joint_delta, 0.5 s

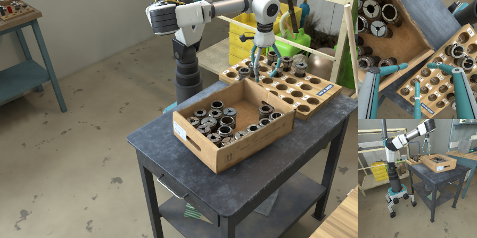R joints 125 38 -102 113 110 -86 -31, 567 -110 938, -1 1 -100, -23 97 1, 63, tips 0 -38 200, 32 19 200, -33 19 199. Torso joints 224. Base. Camera 1325 -1201 1771, -60 50 -62, 68 73 -8

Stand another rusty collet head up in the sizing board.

R472514462344467489439501t500500500i500500500m500500500 B500500500
